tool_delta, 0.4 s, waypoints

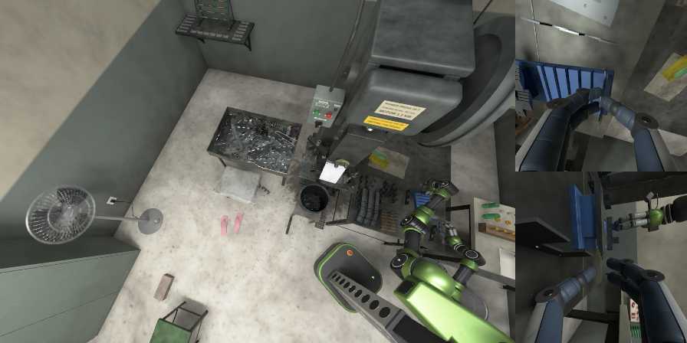R 1222 1414 51, -9 21 97, -1 -98 21, 16, tips 0 -17 145, 12 16 147, -12 16 146. L 1151 1393 294, 12 98 -15, 19 13 97, 0, tips 0 6 144, 12 -6 146, -12 -6 146. Base. Camera 2167, -8 94 33, 100 9 0

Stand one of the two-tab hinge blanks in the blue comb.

R500500500500500500501t500501499i500500499m500501500 L498500503501498500500t500477485i500520489m500520489 B500500500
